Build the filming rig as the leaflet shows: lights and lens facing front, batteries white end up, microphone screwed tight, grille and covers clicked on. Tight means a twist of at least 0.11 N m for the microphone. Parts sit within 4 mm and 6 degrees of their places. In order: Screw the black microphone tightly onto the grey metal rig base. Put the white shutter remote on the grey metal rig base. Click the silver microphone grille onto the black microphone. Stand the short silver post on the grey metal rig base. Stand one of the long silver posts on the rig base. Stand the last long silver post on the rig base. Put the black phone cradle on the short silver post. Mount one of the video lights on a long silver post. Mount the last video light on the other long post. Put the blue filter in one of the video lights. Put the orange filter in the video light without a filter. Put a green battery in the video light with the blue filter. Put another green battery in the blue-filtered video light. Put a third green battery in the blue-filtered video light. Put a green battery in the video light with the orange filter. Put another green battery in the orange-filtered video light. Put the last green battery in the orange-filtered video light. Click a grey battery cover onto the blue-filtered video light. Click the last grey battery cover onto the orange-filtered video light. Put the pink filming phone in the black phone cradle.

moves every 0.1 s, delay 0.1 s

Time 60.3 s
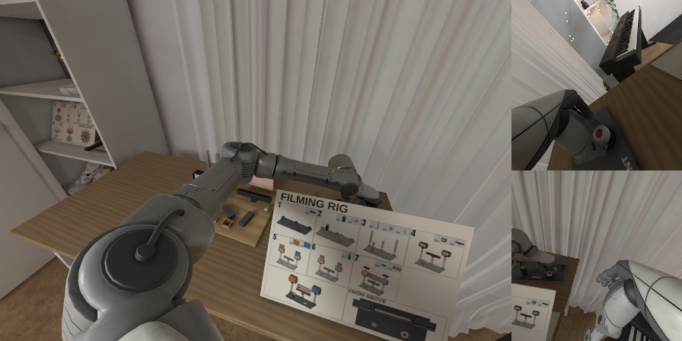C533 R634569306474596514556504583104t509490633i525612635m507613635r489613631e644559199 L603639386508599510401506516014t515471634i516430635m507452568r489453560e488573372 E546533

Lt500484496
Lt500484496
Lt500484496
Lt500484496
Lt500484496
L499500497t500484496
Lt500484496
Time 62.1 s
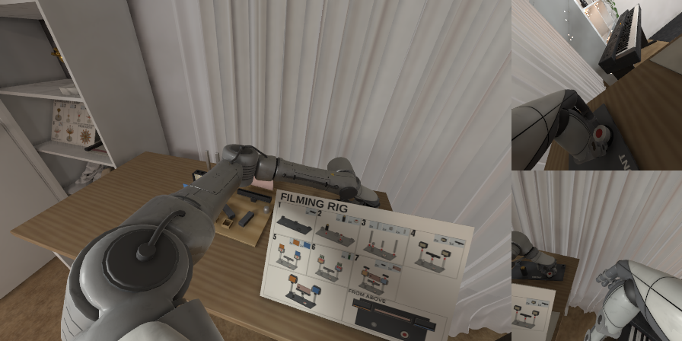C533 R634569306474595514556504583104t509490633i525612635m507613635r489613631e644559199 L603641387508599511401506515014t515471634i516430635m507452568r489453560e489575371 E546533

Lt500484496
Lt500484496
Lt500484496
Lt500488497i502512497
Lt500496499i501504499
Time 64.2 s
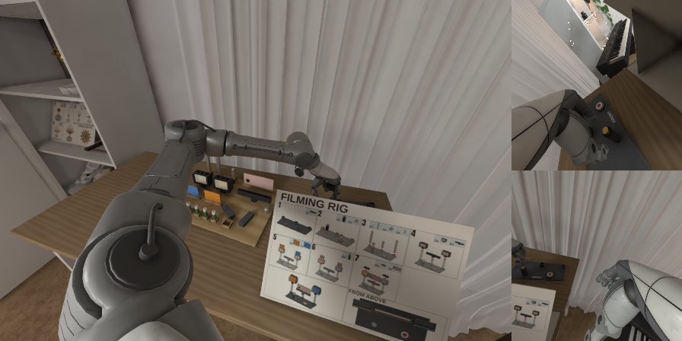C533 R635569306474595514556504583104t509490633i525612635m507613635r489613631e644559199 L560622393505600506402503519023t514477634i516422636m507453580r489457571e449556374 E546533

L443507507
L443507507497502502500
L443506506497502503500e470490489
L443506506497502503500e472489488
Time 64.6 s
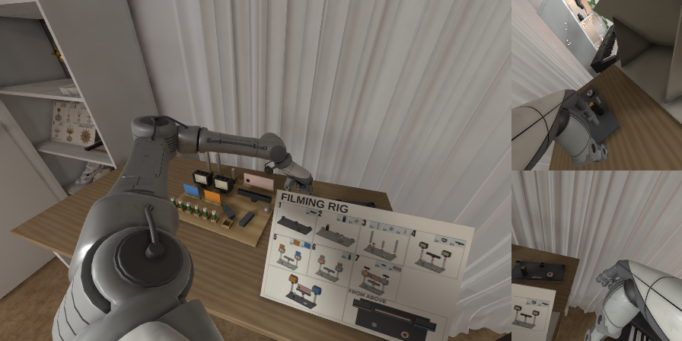C533 R635569306474595514556504583104t509490633i525612635m507613635r489613631e644559199 L537625396502600503402502521023t514477634i516422636m507453580r489457571e433551369 E546533

L445507506e474492488
L450512506498501502500e481497491
L459518505e488501494
L475519502
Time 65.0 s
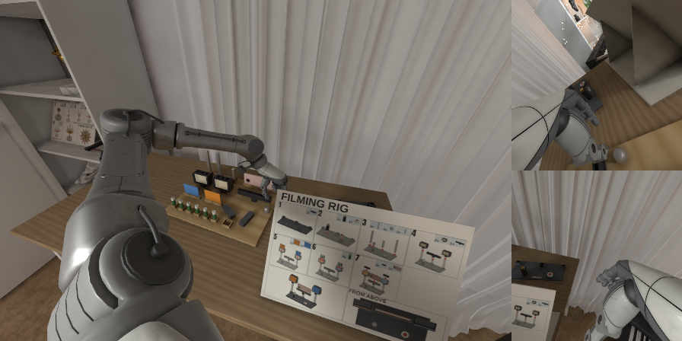C533 R635569306474595514556504583104t509490633i525612635m507613635r489613631e645559199 L517630399501600501403500523023t514477634i516422636m507453580r489457571e422547364 E546533

L489517500
L497510499
hold
hold
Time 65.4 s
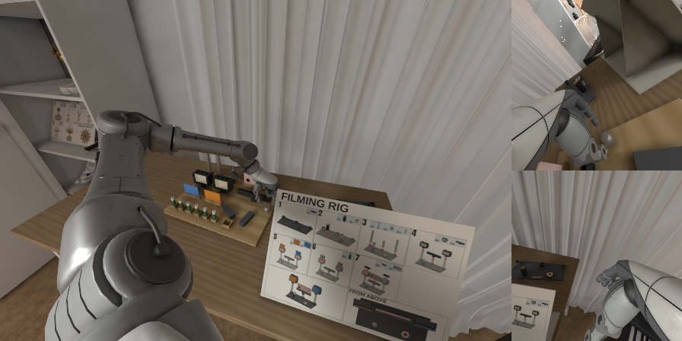C533 R635569306474595514556504583104t509490633i525612635m507613635r489613631e644559199 L513634399500600500403500523023t514477634i516422636m507453580r489457571e422548363 E546533

L500499498
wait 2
L501499499
hold
L501499498
hold
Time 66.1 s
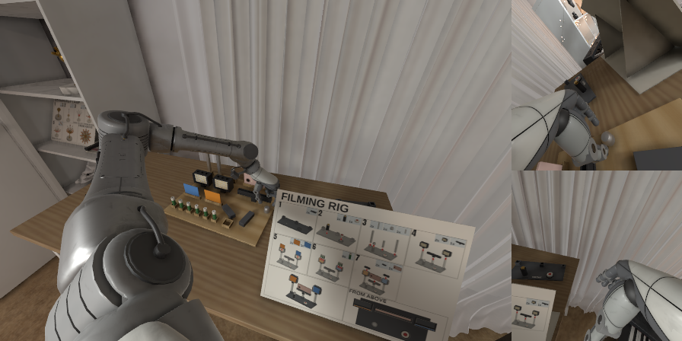C533 R635569306474595514556504583104t509490633i525612635m507613635r489613631e644559199 L514634399500600500403500523023t514477634i516422636m507453580r489457571e422548363 E546533

hold
hold
L500508499t500499500i500502500
L500516499t500494499i500507499m500500499r500500499
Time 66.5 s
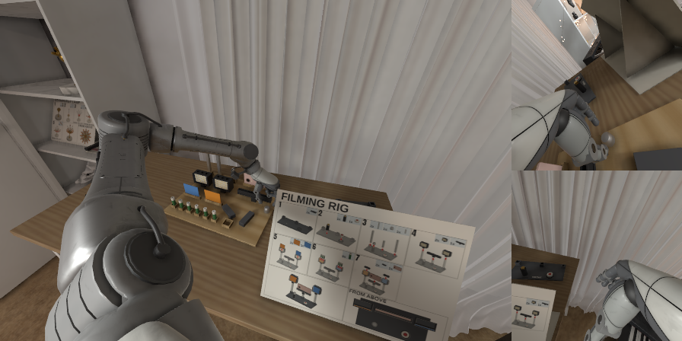C533 R635569306474595514556504583104t509490633i525612635m507613635r489613631e644559199 L514635399500600500403500523022t514476634i516423636m507453580r489457571e422549364 E546533

L500519499t500499500i500502500m500500501r499500500
L500515498t500499500r500500501
L499508498500500500500r500500501
hold
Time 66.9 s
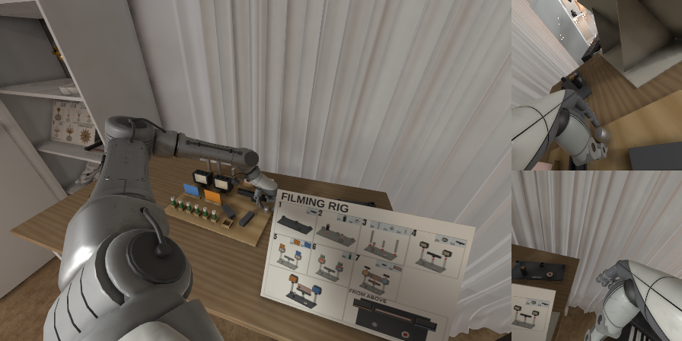C533 R635569306474595514556504583104t509490633i525612635m507613635r489613631e644559199 L514642399500600500403500523019t515474634i516425636m507453580r489457572e423552364 E546533

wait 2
Lt501497500i500505499
Lt501496500i500506499
Lt501496500i500505500
Lt501497500i500503500
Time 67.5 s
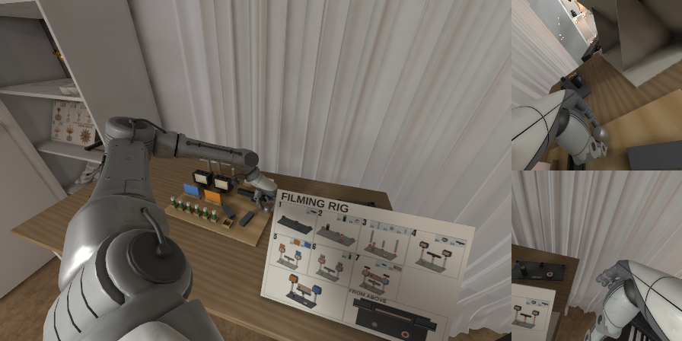C533 R635569306474595514556504583104t509490633i525612635m507613635r489613631e644559199 L514642399500600500403500523014t515471634i517429635m507453581r489457572e423553365 E546533

Lt500497500i500504500
Lt500500501i499500500
Lt500494498i501506498m500500499r500500499
Lt501487496i502514496m500500496r500500497
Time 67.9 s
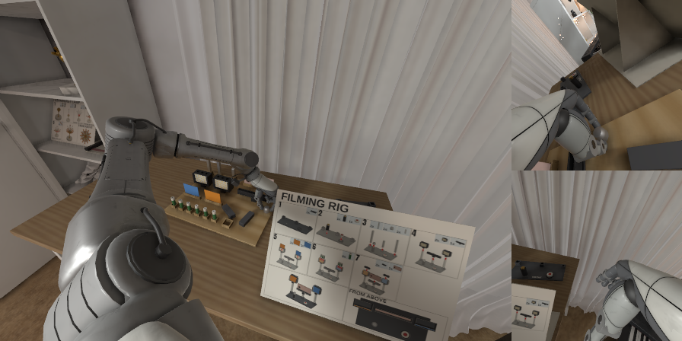C533 R635569306474595514556504583104t509490633i525612635m507613635r489613631e644559199 L514642399500600500403500523012t515470635i516430635m507453581r489457572e423553365 E546533

Lt501481494i503519494r500500497
Lt501482495m500500496r500500497
Lt501481495i503518494m500500497r500500497
Lt501481494m500500497r500500497
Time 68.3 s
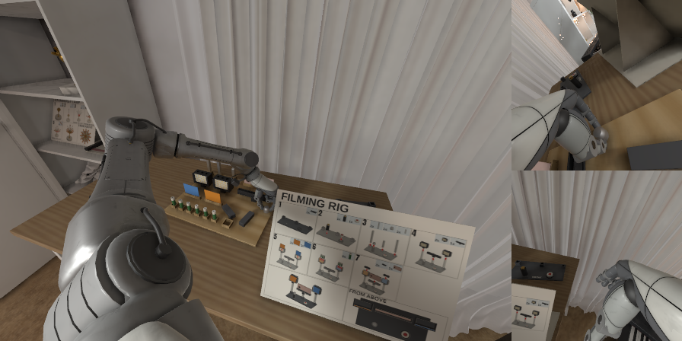C533 R635569306474595514556504583104t509490633i525612635m507613635r489613631e644559199 L514642399500600500403500523009t516468634i517433635m507453575r489457567e423553365 E546533

Lt501481494m500500497r500500497
Lt501481494m500500497r500499497
Lt501481494m500500497r500499497
Lt501481494m500500497r500499497
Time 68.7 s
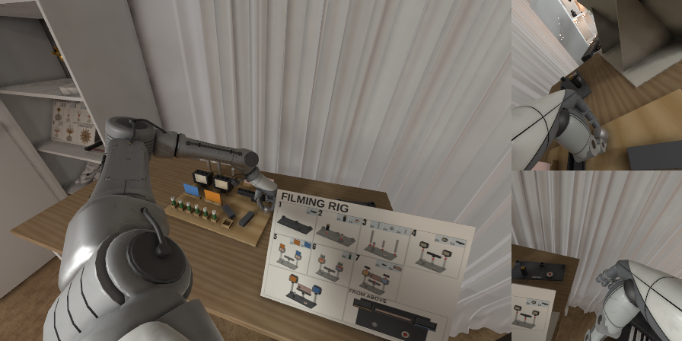C533 R635569306474595514556504583104t509490633i525612635m507613635r489613631e644559199 L514642399500600500403500523009t516468634i517433635m507452571r489456563e423553365 E546533

Lt501481494m500500497r500499498
Lt501481494m500499497r500499498
L500495499t501481494r500498499
L500488499t501481494
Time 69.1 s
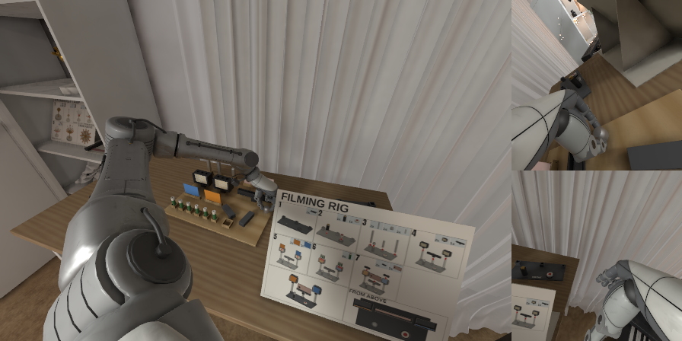C533 R635569306474595514556504583104t509490633i525612635m507613635r489613631e644559199 L514642399500600500403500523009t516468634i517433635m508452568r489454561e423552364 E546533

L500483499t501481494
L500481498t501481494
L500485498t501481494
L500492498t501481494
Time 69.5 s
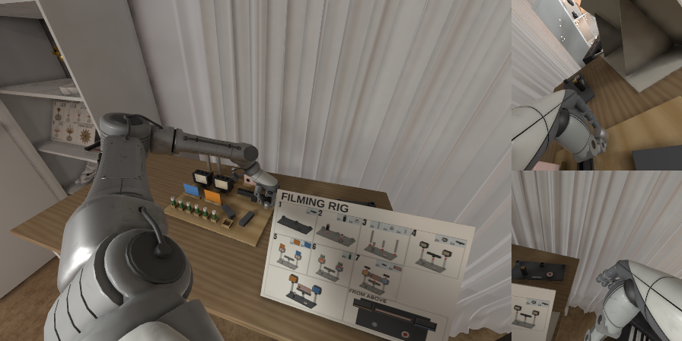C533 R635569306474595514556504583104t509490633i525612635m507613635r489613631e644559199 L514635399500600500403500523009t516468634i517433635m508451568r489453561e422549364 E546533

Lt501481494
L500499499t501481494
Lt501481494
L501495498t501481494
L503488498t501481494
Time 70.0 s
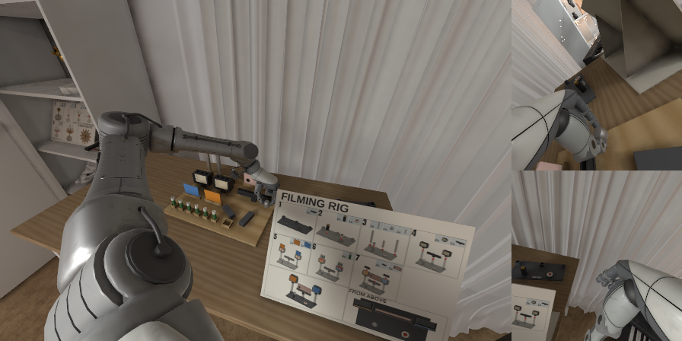C533 R635569306474595514556504583104t509490633i525612635m507613635r489613631e644559199 L514634399500600500403500523009t516468634i517433635m508451568r489453561e422549363 E546533

L512483497500498500500t501481494
L526481495500494500500t501481494
L540485493500489500500t501481494e521504511
L549489492500485500500t501481494
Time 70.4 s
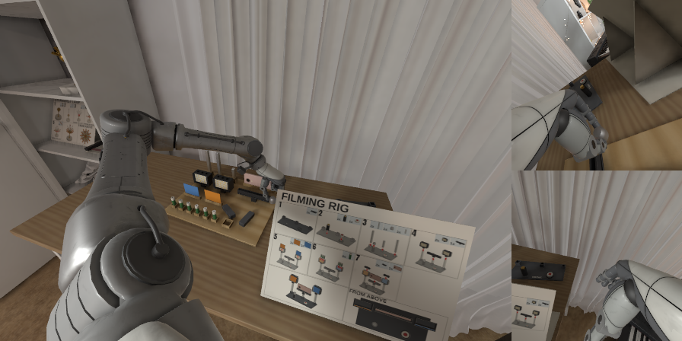C533 R635569306474596514556504583104t509490633i525612635m507613635r489613631e644559199 L524628398500600499401500515009t516468634i517433635m508451568r489453561e425548365 E546533

L553492492501483500500t500481494
L553493491501482499500t500481494
L552494491501481499500t500481494
L552494490501481499500t500481494
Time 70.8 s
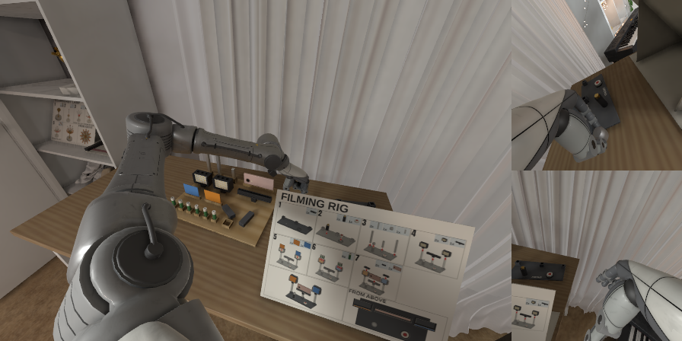C533 R635569306474596514556504583104t509490633i525612635m507613635r489613631e644559199 L545625396499600499401499489009t516468634i517433635m508451568r489453561e437552370 E546533

L552494491501482499500t500481494
L551495491501484499500t500481494
L545497492501487499500t500481494
L535501494501491499500t500481494
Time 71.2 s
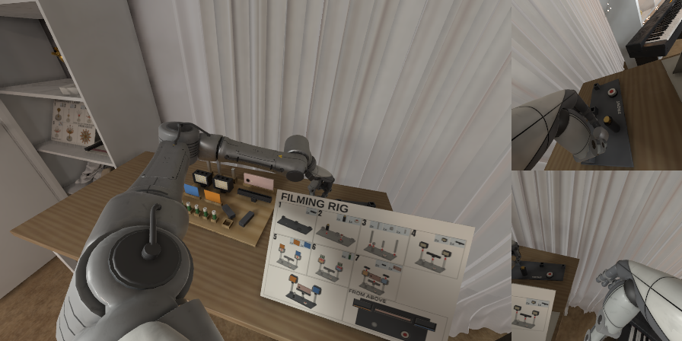C533 R635569306474596514556504583104t509490633i525612635m507613635r489613631e644559199 L565623392500600499405499467009t516468634i517433635m508451568r489453561e453560374 E546533

L521505496501495499500t500481494
L510506497t500481494
L502505498t500481494
L500503498t500481494
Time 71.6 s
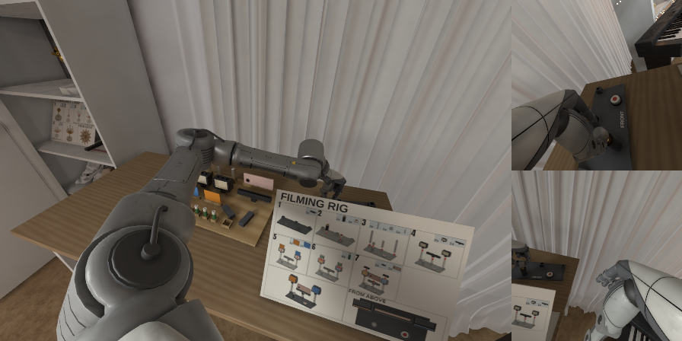C533 R635569306474596514556504583104t509490633i525612635m507613635r489613631e644559199 L571625392501600500407500463009t516468634i517433635m508451568r489453561e459564375 E546533

Lt500481494
Lt500481494
Lt500481494
Lt500481494
L499501498500500499500t500481494
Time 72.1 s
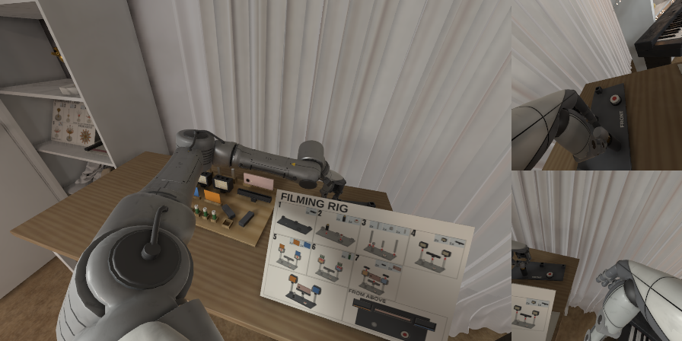C533 R635569306474595514556504583104t509490633i525612635m507613635r489613631e644559199 L571626392501600500407501463009t516468634i517433635m508451568r489453561e459564375 E546533

L499502498t500481494
L499503498500500499500t500481494
L500503498t500481494
L500504498t500481494
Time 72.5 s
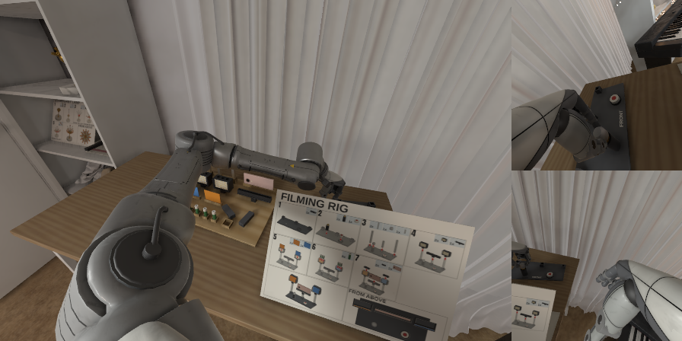C533 R635569306474595514556504583104t509490633i525612635m507613635r489613631e644559199 L571627392502600500407502463009t516468634i517433635m508451568r489453561e458565375 E546533

L500504498t500481494
L500505498t500481494
L500503499t500481494
Lt500481494
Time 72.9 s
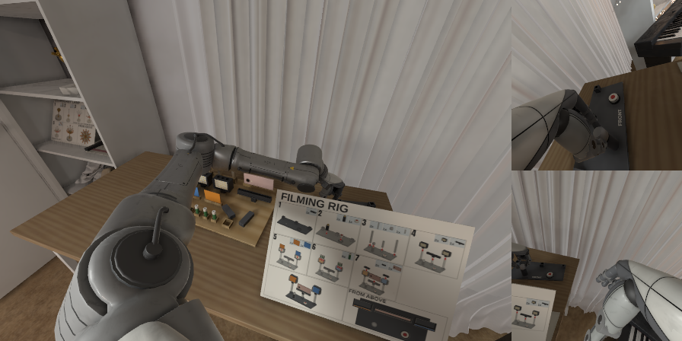C533 R635569306474595514556504583104t509490633i525612635m507613635r489613631e644559199 L571629392502600500407502463010t516468634i517433635m508451568r489453561e458566375 E546533

L500500498t500481494
Lt500481494
Lt500481494
Lt501472490i505527489
Lt502467487i506531486
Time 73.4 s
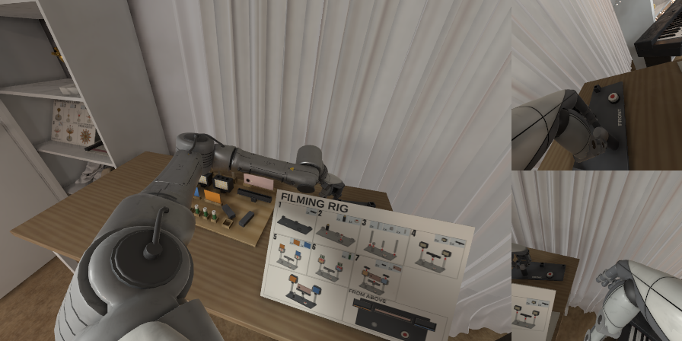C533 R635569306474595514556504583104t509490633i525612635m507613635r489613631e644559199 L571629392502600500407502463009t516468634i517433635m508451568r489453561e458567375 E546533

Lt502466486i506532485
Lt502466485i506532485
L500500498t502466485
L500501498t502466486
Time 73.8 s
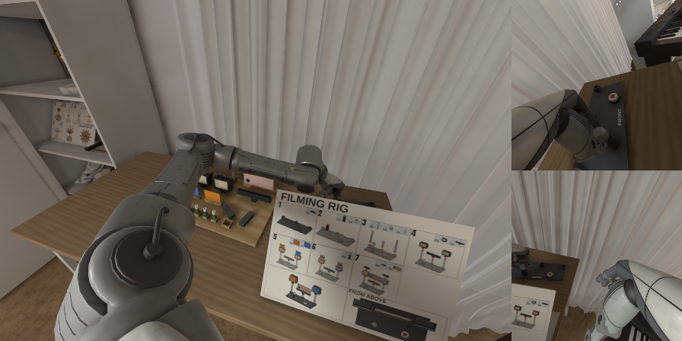C533 R635569306474596514556504583104t509490633i525612635m507613635r489613631e644559199 L571629392502600500407502463009t516467634i517433635m508451568r489453561e458567375 E546533

L500502498t502467486
L500504498t502466486
L500506498t502466486
L500508498t502466486
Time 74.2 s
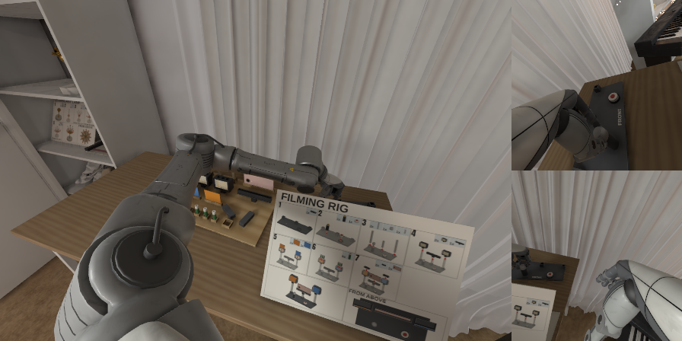C533 R635569306474596514556504583104t509490633i525612635m507613635r489613631e644559200 L571629392502600500407502463009t516467634i517433635m508451568r489453561e458567375 E546533

L500509498t502467486
L500509499t502467486
Lt502467486
L500501499t502467486
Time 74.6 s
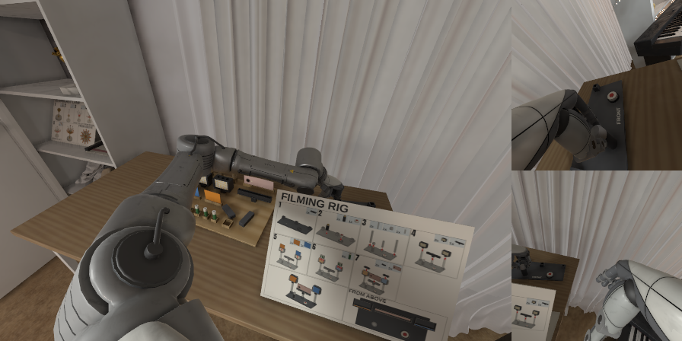C533 R635569306474595514556504583104t509490633i525612635m507613635r489613631e644559199 L571631392502600500407502463008t516467634i518434635m508451568r489453561e458568375 E546533

L500498498t502466486
Lt502466486
Lt502466486
Lt502466485
Lt502466485
Lt501482494i502517494
Lt500500501i500501500
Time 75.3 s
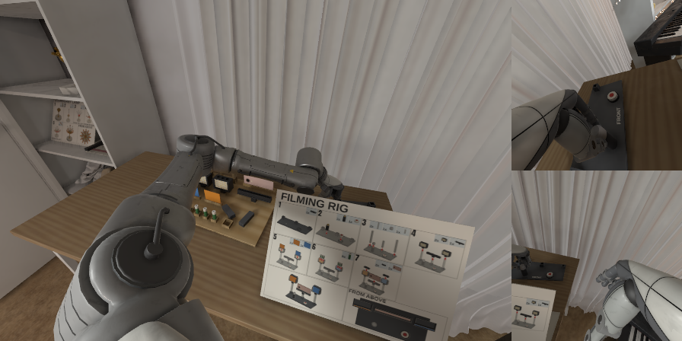C533 R635569306474595514556504583104t509490633i525612635m507613635r489613631e644559199 L571631392502600500407502463008t516467634i518434635m508451568r489453561e458568374 E546533

Lt500501500i500499500
hold
Lt500500499i500500499
Li500499500
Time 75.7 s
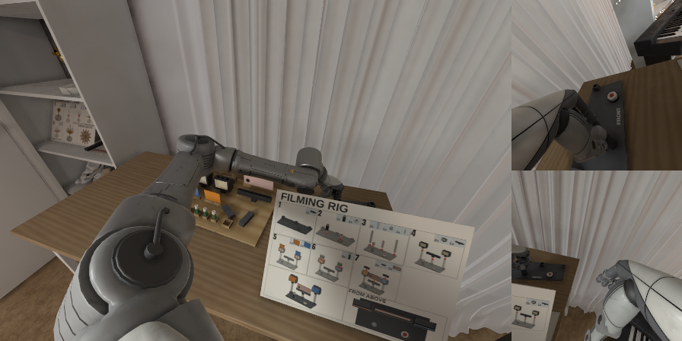C533 R635569306474595514556504583104t509490633i525612635m507613635r489613631e644559199 L571631392502600500407502463012t515470634i517431635m508451568r489453561e458568374 E546533

Lt499504500i500495500m500500501
Lt499505500i500493500m500501506r500502505
Lt499503500i499496500m499502508r500503507
Lm499501508r500503507
L499498498t500499500m500500506r500501505
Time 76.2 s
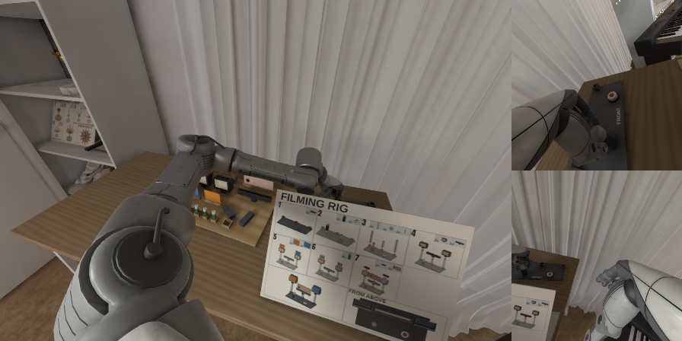C533 R635569306474595514556504583104t509490633i525612635m507613635r489613631e644559199 L571631392502600500407502463019t515474634i517425635m507453575r489456566e458568374 E546533

L499496498m500500502r500500503
L500493499m500500502r500500502e505495501
L500490499m500500502
L499490498r500500501
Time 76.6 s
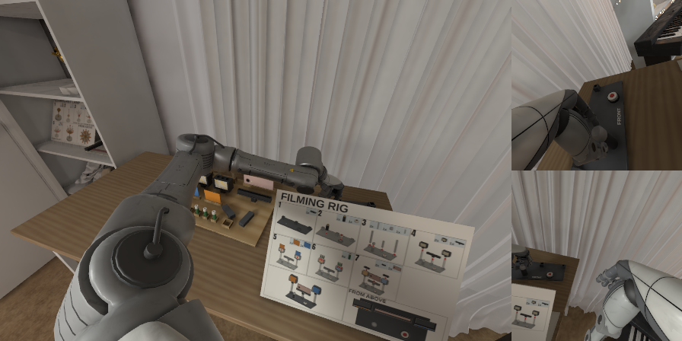C533 R635569306474596514556504583104t509490633i525612635m507613635r489613631e644559199 L571629392502600500407502463018t515473634i516425635m507454579r489457571e458566375 E546533

hold
L500498498
hold
L500499498
Lt500498500i500502500
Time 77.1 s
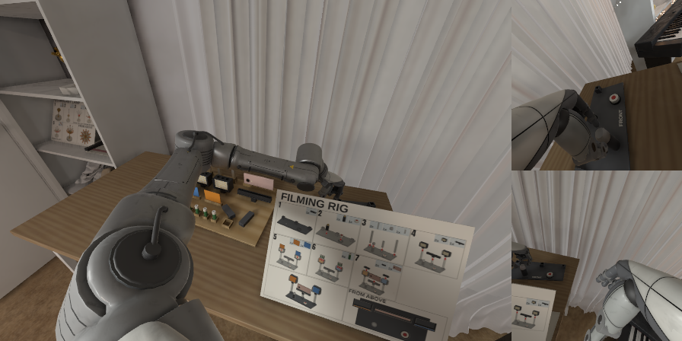C533 R635569306474595514556504583104t509490633i525612635m507613635r489613631e644559199 L571627392502600500407502463018t515473634i516425635m507453580r489457571e458565375 E546533

Lt501496500i500504500
hold
Lt501497500i500504500
Lt500497500i500504500
Li500504500
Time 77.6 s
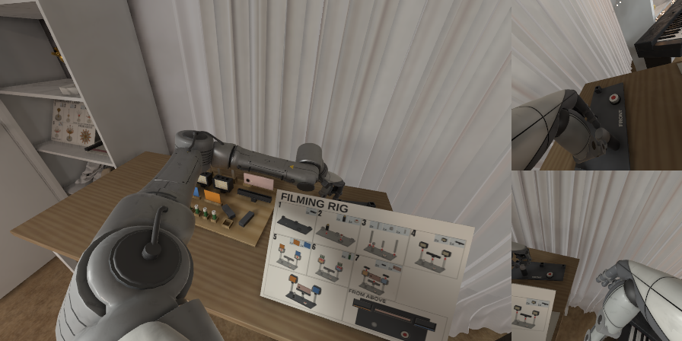C533 R635569306474595514556504583104t509490633i525612635m507613635r489613631e644559199 L571627392502600500407502463011t515469634i517430635m507453580r489457571e458565375 E546533

Lt500501500i499500500
Lt501490498i502511497m500500499r500500499
Lt502479493i504521492m500500497r500500497
Lt503471489i505527488m500500496
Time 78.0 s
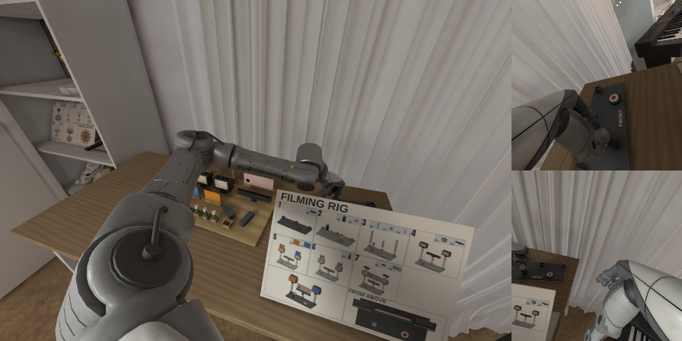C533 R635569306474595514556504583104t509490633i525612635m507613635r489613631e644559199 L571627392502600500407502463008t516468634i517433635m507453579r489457571e458565375 E546533

L500500498t502476491i503522491m500500496r500500497
L500503498t501482494i502516495m500500497r500500497
L500505498t501488497i502510497m500500497r500500497
L500507498t500494499i501505499r500499498
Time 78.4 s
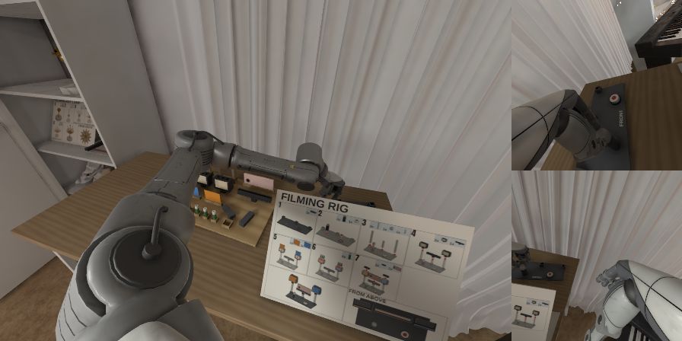C533 R635569306474596514556504583104t509490633i525612635m507613635r489613631e644559199 L571627392502600500407502463005t516466633i517435634m507453574r489457566e458565375 E546533

L500509498t499496499i500503499
L500510498t500495499m500500501r500499501
hold
L500507498t500495499m499500502r500500502
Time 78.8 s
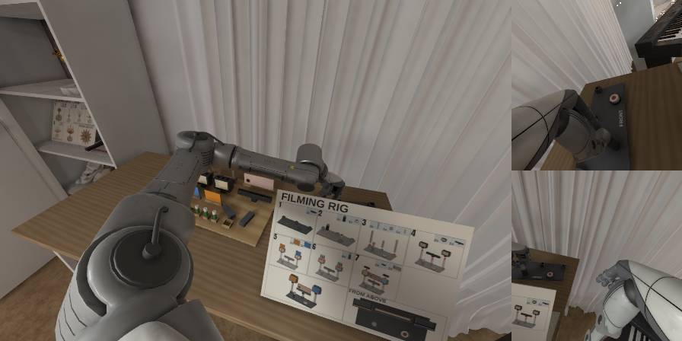C533 R635569306474596514556504583104t509490633i525612635m507613635r489613631e644559200 L571627392502600500407502463007t516467633i517434634m507453574r489455566e458565375 E546533

L500504498
L500502498
L500500498
Lt500494499m500500501
Lt500494499
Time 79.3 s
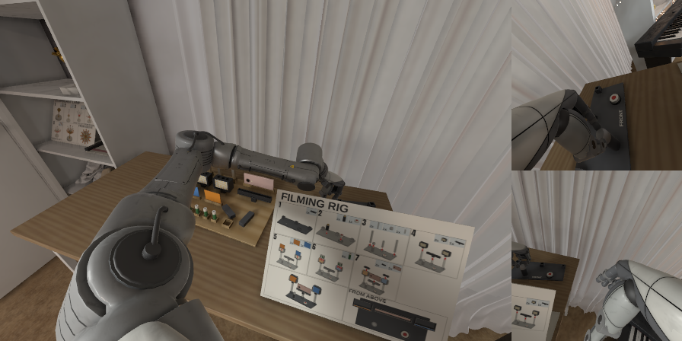C533 R635569306474595514556504583104t509490633i525612635m507613635r489613631e644559199 L571627392502600500407502463007t516467634i517434634m507453575r489456567e458565375 E546533

Lt500494499
Lt500494499
Lt500497499i500502500
L500500498t500499500i500501500
L500499498t500501500i500499500
L500498498
L500494498t500501500i500499500
L499487498t500501500i500499500
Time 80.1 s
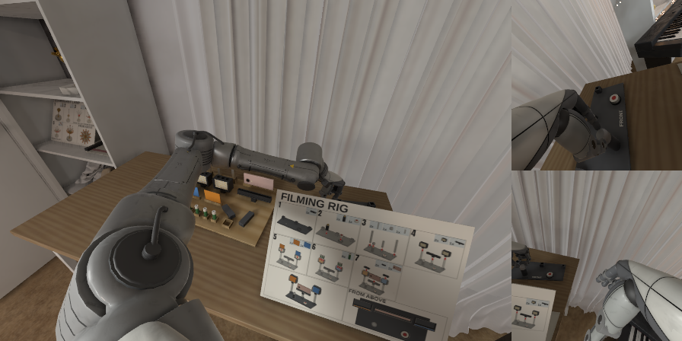C533 R635569306474595514556504583104t509490633i525612635m507613635r489613631e644559199 L571627392502600500407502463009t515468634i517433635m507453576r489456567e458564375 E546533

L494481501500499500500t500504500i500496500m500500501r500500501
L483478509500497501500t499504500i499495500m500500502r500501502
L470480517501495501500i499495500m500500502r500501503
L460488522501493501500t500502500m500500502
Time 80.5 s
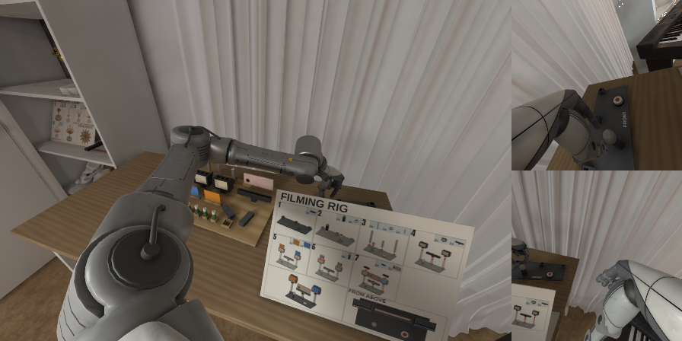C533 R635569306474595514556504583104t509490633i525612635m507613635r489613631e644559199 L566619395501600500408501461015t515472634i517428635m507453577r489456569e452559374 E546533

L455496525501491501500i500498501m500500502r500500502
L453500527501490502500e472489493
L453500527501489502500e473487492
L453500527501488502500
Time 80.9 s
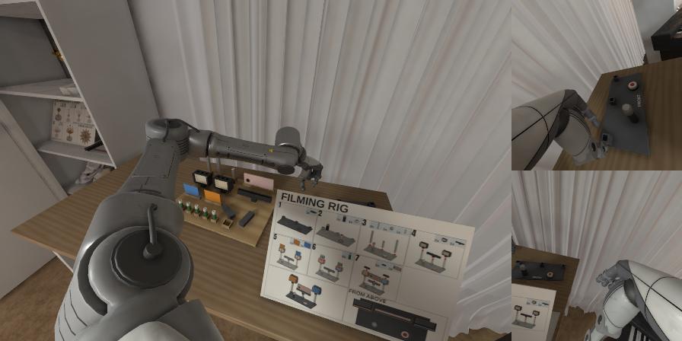C533 R635569306474595514556504583104t509490633i525612635m507613635r489613631e644559199 L548617406500600502414501449017t515473634i517425636m507453579r489456571e438553371 E546533

L453500527501487502500
L453500527502487502500
L453501527502486503500
L453500527502486503500
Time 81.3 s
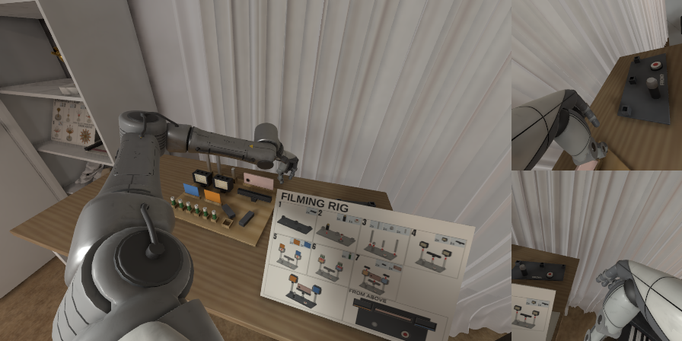C533 R635569306474595514556504583104t509490633i525612635m507613635r489613631e644559199 L528617418497600503425500434017t515473634i517425636m507453580r489456571e427548366 E546533

L453500527502487502500
L453500527502487502500
L453500527502487502500
L453500527502487502500
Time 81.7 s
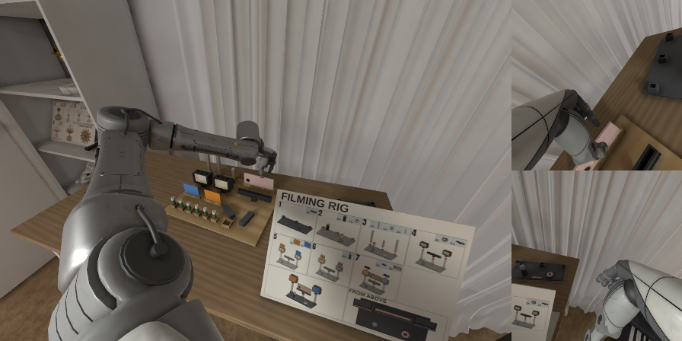C533 R635569306474595514556504583104t509490633i525612635m507613635r489613631e644559199 L509618430494600504439499421017t515473634i517425636m507453580r489456571e420545362 E546533

L453499527501488502500
L454499527501489502500
L455500526502490502500
L458501523502492502500e500500500
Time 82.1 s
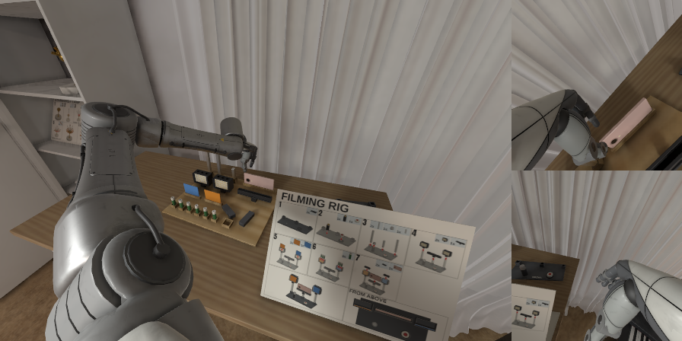C533 R635569306474595514556504583104t509490633i525612635m507613635r489613631e644559199 L489618442491599504453499412017t515473634i517425636m507453580r489456571e416543359 E546533

L465502519501494501500
L477504512501496501500
L488506506
L495503502
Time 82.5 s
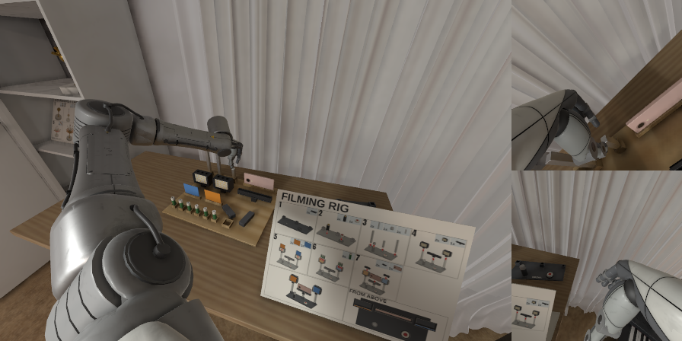C533 R635569306474595514556504583104t509490633i525612635m507613635r489613631e645559199 L477620450489599504460499408017t515473634i517425636m507453580r489456571e415542359 E546533

L499500499
hold
hold
L500508497t500498501i499503500
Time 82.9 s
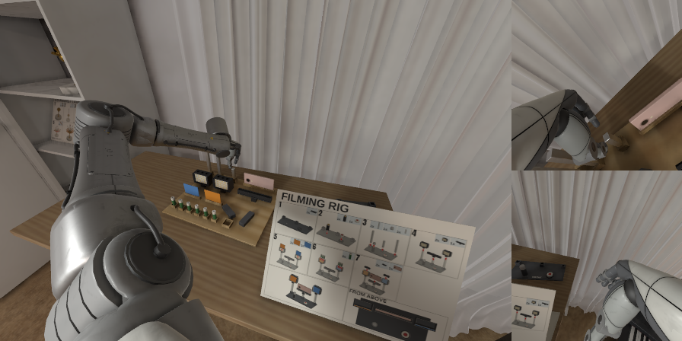C533 R635569306474595514556504583104t509490633i525612635m507613635r489613631e644559199 L476620450489599505460500408017t515473634i517425636m507453580r489456571e415542359 E546533

L500517496t500496500i500505499
L500520497500499500500t501488498i502513497m500500498r500500498
L499515498t500497499i500503499m500500501r500500501
L499508498t499503501i499496501r500500501
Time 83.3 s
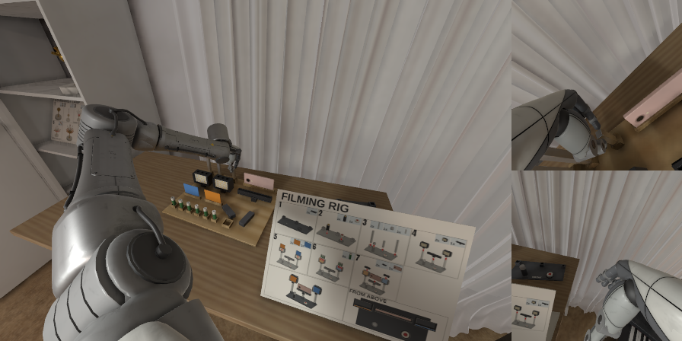C533 R635569306474595514556504583104t509490633i525612635m507613635r489613631e644559199 L476627450489599504461499408005t516465633i517435634m507453579r489456570e416545359 E546533

Lt499505501
hold
hold
Lt501496500i500503500
Lt501495500i500505500
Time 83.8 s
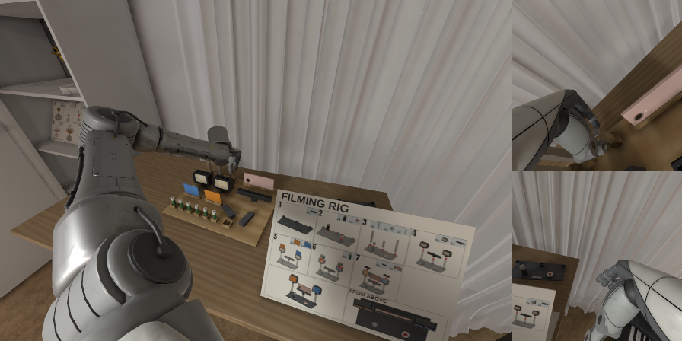C533 R635569306474595514556504583104t509490633i525612635m507613635r489613631e644559199 L476628450489599504461500408012t515469634i516429635m507453580r489456572e416546360 E546533

Lt501495500i500505500
Lt501496500i501505500
Lt501496500i501505500
Li501505500
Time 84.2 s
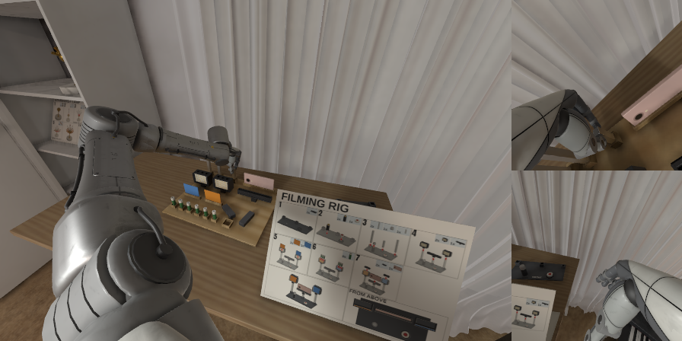C533 R635569306474595514556504583104t509490633i525612635m507613635r489613631e644559199 L476628450489599504461500408003t516464634i517435636m507453580r489456572e416546360 E546533

Lt500498499i500503499
Lt501490497i501510496m500500497r500500498
Lt502483494i503516493r500500497
Lt502480493i503518493m500500496r500500497
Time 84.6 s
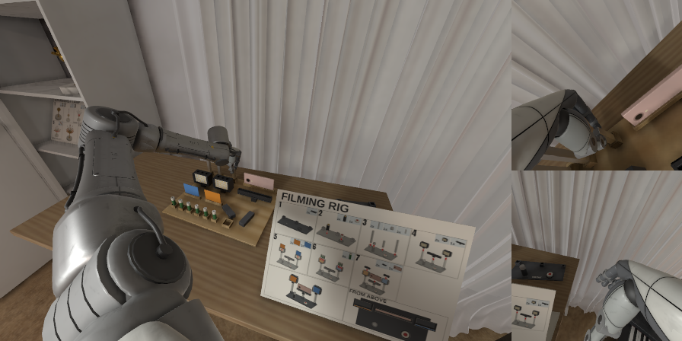C533 R635569306474595514556504583104t509490633i525612635m507613635r489613631e644559199 L476628450489599504461500408001t516463634i517437635m507453579r489456570e416546360 E546533

Lt502480493m500500497r500500497
Lt502481493m500500497r500500497
Lt501481493m500500497r500500497
Lt501482493i503518493m500500497r500500497
